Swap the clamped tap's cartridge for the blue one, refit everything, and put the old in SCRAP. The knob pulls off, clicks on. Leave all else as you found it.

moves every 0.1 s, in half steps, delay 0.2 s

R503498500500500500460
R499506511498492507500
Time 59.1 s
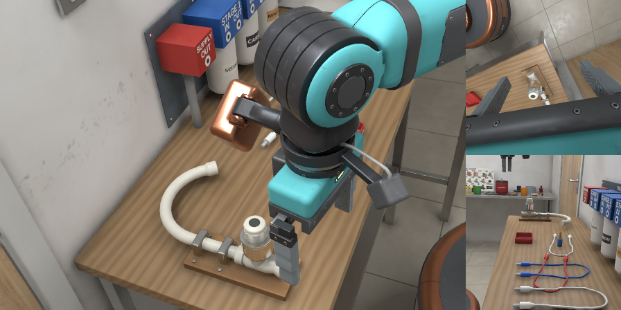C542 R511622345500600500440500420110

R492520529492482516500
R487538554488466530500
R480552575487454541500
R475562588491446550500
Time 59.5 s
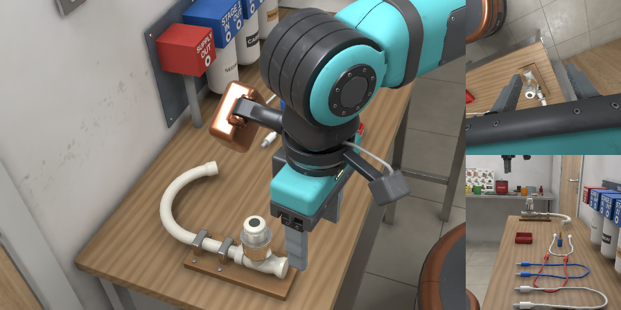C542 R510625347495600497446495416070

R472564594497444558500
R472564596504446563500
R472564596511448565500
R474562597517452563500
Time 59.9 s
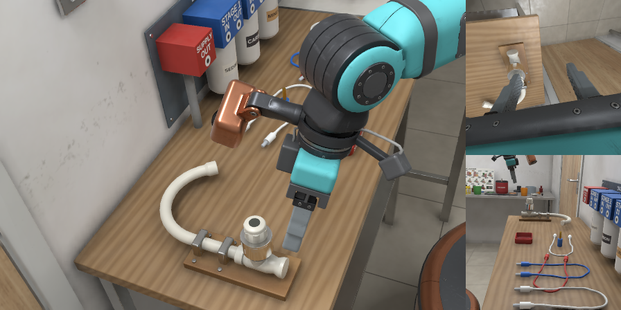C542 R505636362469594487480480404070

R475558594524456563500
R479548580523466555500
R484536561521476542500
R491522537513486526500
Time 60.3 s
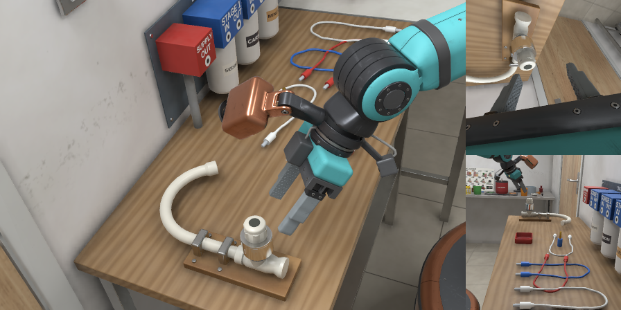C542 R500647379440578482515489402070

R496510518507494512500
hold
hold
hold
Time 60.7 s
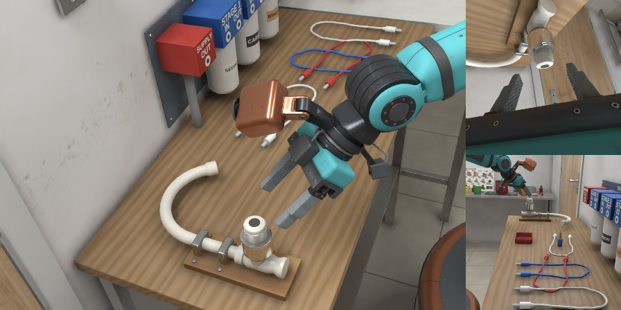C542 R498651385430570482524500403070

hold
hold
R504496499
R504494499
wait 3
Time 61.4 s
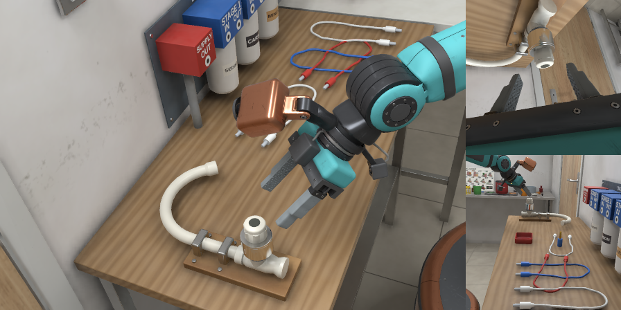C542 R499651385430570483524500403070

R489514496
R477530490
R463546486
R460546485
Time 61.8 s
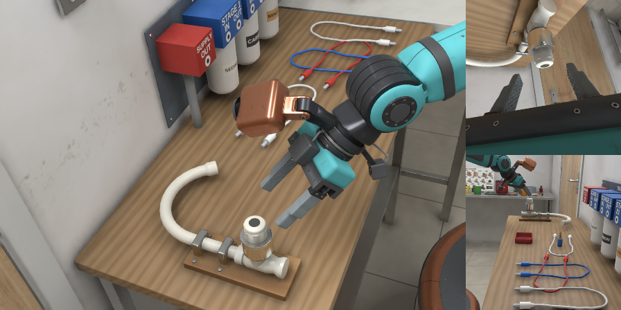C542 R498652385430570482524500403070

R463540489
R470530491
R483516495
hold
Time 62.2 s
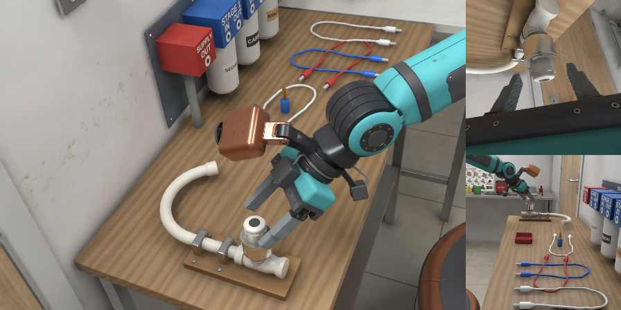C542 R491660383431570483524500403070

hold
R503498500
hold
hold
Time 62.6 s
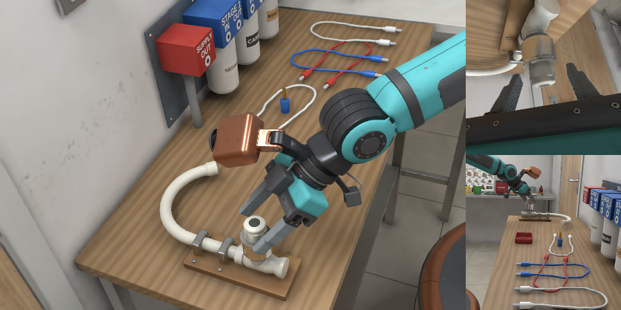C542 R489662382430570483524500403070

R503496500
hold
hold
R503496500
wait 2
R503496500500498500460
R503496500500498500460
R503496500500500500460
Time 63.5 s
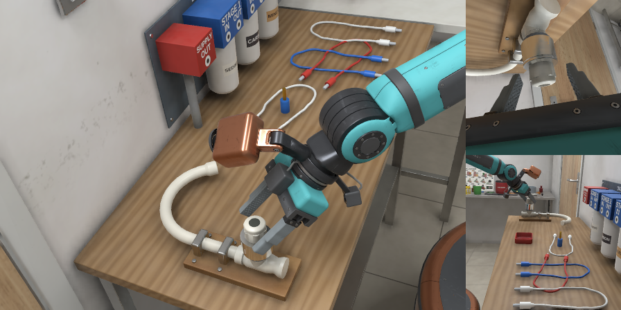C542 R489662382430570482524500403070

R503498500500500500460
R503498500500500500490
R503498500500500500490
R503488500500500500490
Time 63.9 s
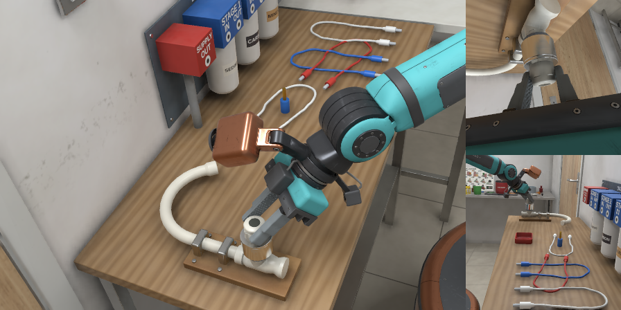C542 R489662382431570482525500403034

R503472500
R504450502
R508438507501502502500
R517456525501506502500
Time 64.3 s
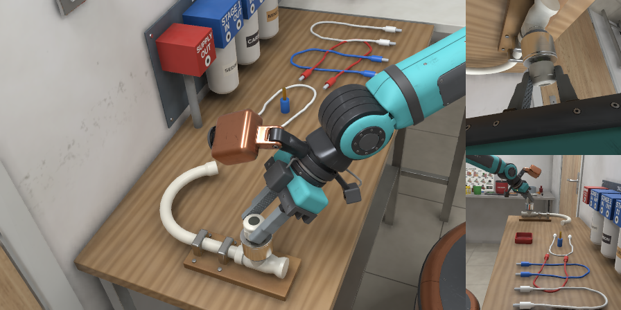C542 R489659382431570482525500403034

R535490554501510502500
R552528582500514500500
R564556597500518500500
R567570605500520500500
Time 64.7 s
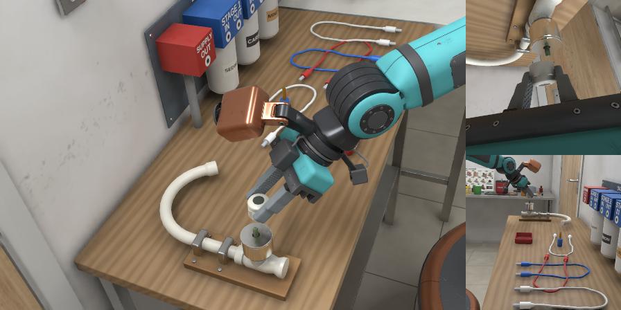C542 R493654388430569485521500402034

R569576606500520500500
R567576605500520500500
R564576600502518499500
R553576583502516499500
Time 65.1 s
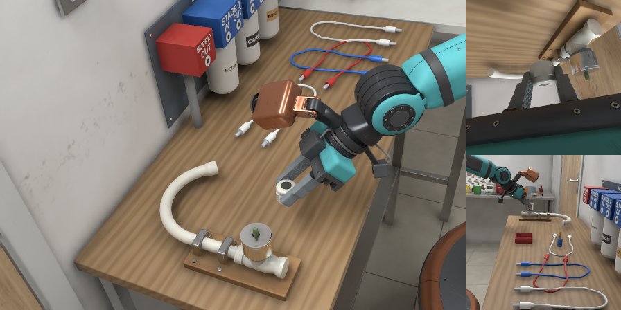C542 R504666406428569492510499401034

R539582559502512499500
R523578535
R511562514
R505536506
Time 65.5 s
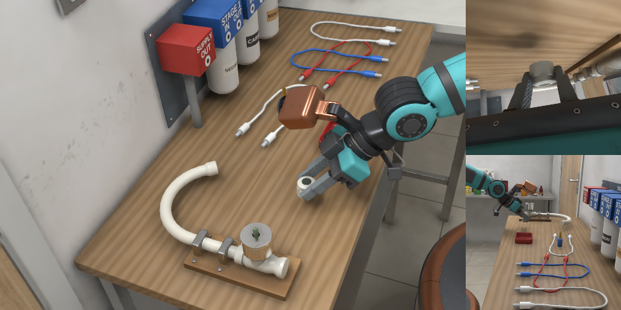C542 R513680420428569499501499400034

hold
hold
R502498499
hold
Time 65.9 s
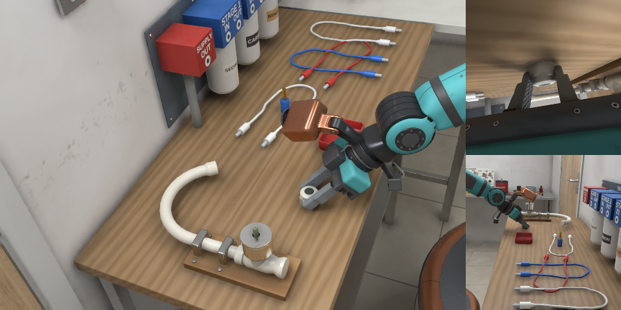C542 R514687421428570499501500400034

hold
R502498499500500500540
R502498499500500500540
R502498499501500502529
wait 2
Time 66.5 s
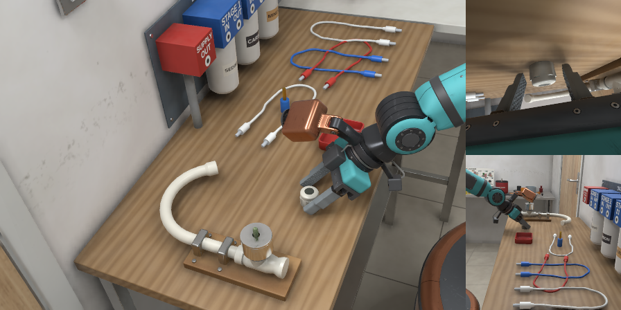C542 R514687421428570499500500400068

hold
R504486499
R512462499
R519436498
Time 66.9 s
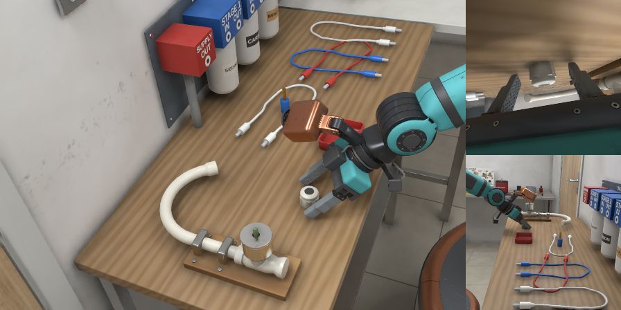C542 R514687421428569500501500400076

R522418495
R517410486500498500500
R509404473500494500500
R493410449500490500500
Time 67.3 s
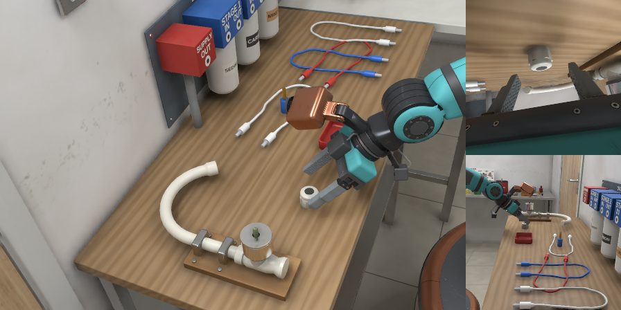C542 R516678421428569500500500400076

R472424423500486500500
R449446400500482500500
R431470384500478500500
R423490380498476501500
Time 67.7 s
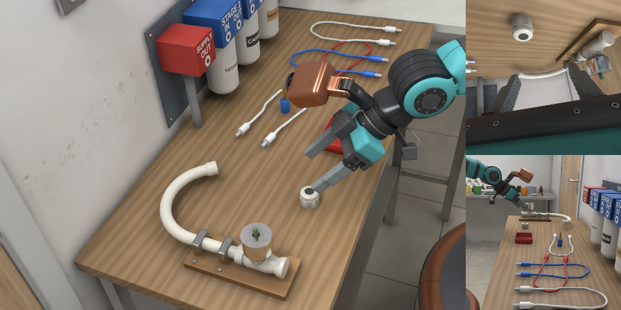C542 R515662413428569496505500400076

R420506382498476501500
R425522401498480501500
R432538427498486501500
R443550453
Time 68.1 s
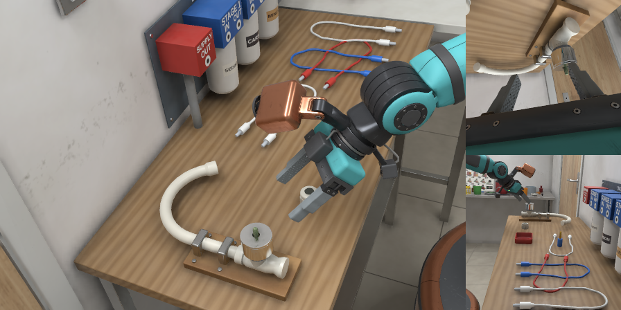C542 R502659393429569487519500402076

R455550475
R470536488
R486518496
hold
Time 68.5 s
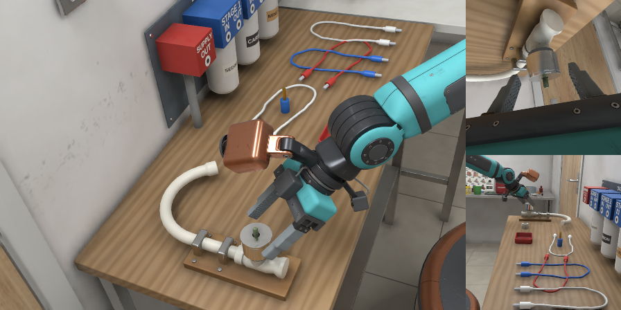C542 R491667383430569482524500403076

hold
hold
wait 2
R503498500500500500460
R503498500500500500460
